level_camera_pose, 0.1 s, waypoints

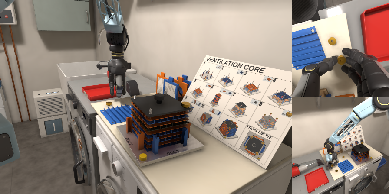R -131 334 928, 0 100 0, -24 0 97, 21, tips 0 -20 175, 30 14 176, 0 24 179, -30 15 176. Base. Camera 402, 1 36 93, 100 -3 0
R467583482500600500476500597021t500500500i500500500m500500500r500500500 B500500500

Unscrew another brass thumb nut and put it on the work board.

R467588483500600500479500598006t500507498m500488496
